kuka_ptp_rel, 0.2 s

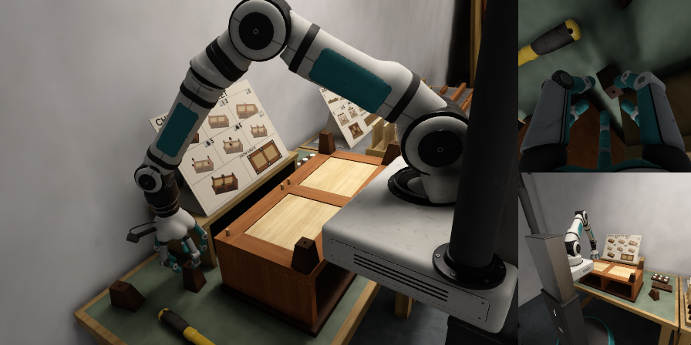R joints -28 48 93 -2 43 106, 554 259 845, -5 -6 -100, 25 -97 5, 57, tips 0 -36 147, 35 -11 147, 22 30 146, -21 29 147, -34 -11 146. Torso joints 714. Base. Camera -135 651 1457, 62 -63 -46, -75 -66 -11

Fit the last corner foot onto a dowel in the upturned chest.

PTP_REL {A1 0.58, A2 1.56, A3 -0.58, A4 -0.09, A5 -0.93, A6 -0.25}
GRIP(56.5)
